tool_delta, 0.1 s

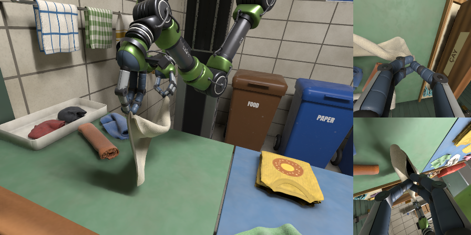R -23 261 766, 9 65 -76, 94 -30 -14, 0, tips 0 -7 145, 12 4 147, -12 0 146. L -99 188 437, -8 97 -23, -31 -24 -92, 0, tips 0 5 145, 12 -6 148, -12 -2 146. Base. Camera 1273, 4 43 90, 100 -8 0

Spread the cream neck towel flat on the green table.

R500500500t500510496i500491496m500493497 L496500500t500490495i500511495m500507497 B500500500
